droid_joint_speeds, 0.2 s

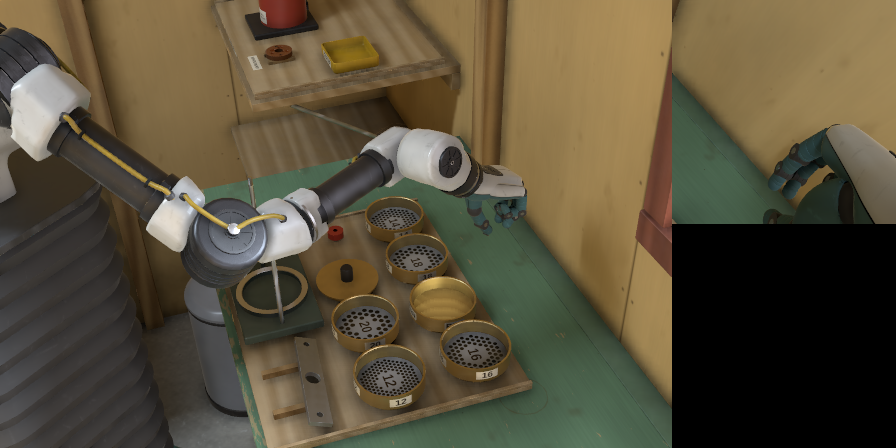R joints 11 52 79 39 -50 15, 491 -610 985, 13 -6 -99, 93 -34 14, 16, tips 15 32 124, 24 62 126, 6 63 126, -10 40 66, -21 39 59. Torso joints 452. Base. Camera -495 -1131 1820, 61 52 -60, 61 -79 -7

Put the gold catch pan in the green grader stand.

[0.20, -0.45, -0.41, -0.13, -0.08, -0.44, 0.84, 0.000, 0.000, 0.000, 0.000, 0.000, 0.000, 0.000, 0.000, 0.000, 0.000, 0.000, 0.000, 0.000, 0.000, 0.000, 0.000, 0.000, 0.000, 0.00]
